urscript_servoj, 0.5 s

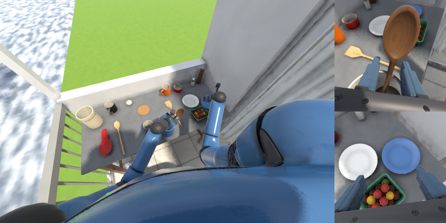R joints 32 8 110 1 -80 170, 524 -489 188, 53 -32 -79, -40 -91 10, 94. L joints -44 4 106 9 -57 151, 454 -185 181, 48 -65 -59, -87 -42 -25, 40. Torso joints 778. Base. Camera 97 -20 850, 52 -16 -84, -29 -96 0
servoj([0.5569, 0.1372, 1.9230, 0.0097, -1.3973, 2.9634]) # right
rq_move(0) # right
servoj([-0.7644, 0.0613, 1.8541, 0.1616, -0.9935, 2.6391]) # left
rq_move(147) # left
set_torso([0.778])
set_base([0.000, 0.000, 0.0000])

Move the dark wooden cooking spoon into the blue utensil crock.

servoj([0.5567, 0.1365, 1.9245, 0.0094, -1.3979, 2.9635]) # right
servoj([-0.7482, -0.0046, 2.0198, 0.1669, -1.0944, 2.6410]) # left
rq_move(36) # left
set_base([0.000, 0.000, -0.0001])
